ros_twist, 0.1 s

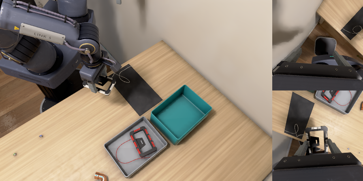R 369 -218 181, 0 0 -100, -8 -100 0, 69. L 318 196 256, 0 0 -100, 0 -100 0, 110. Camera 636 -587 867, -16 47 -87, 95 32 0

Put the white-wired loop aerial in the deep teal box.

right_twist: {linear: {x: 0.223, y: 0.044, z: 0.055}, angular: {x: 0.01, y: 0.01, z: 0.50}}
right_gripper: {position: 0.059}
left_twist: {linear: {x: 0.000, y: 0.000, z: 0.000}, angular: {x: 0.00, y: 0.00, z: 0.00}}
left_gripper: {position: 0.110}
